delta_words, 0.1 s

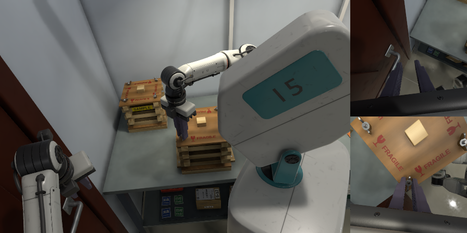R -57 612 589, 0 100 0, 72 0 -70, 16. L -344 517 323, -22 92 32, 81 -1 58, 31. Base. Camera 846, -9 66 75, 99 14 0

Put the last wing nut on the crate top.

R down 6 tipaway 0 close 16 L right 0
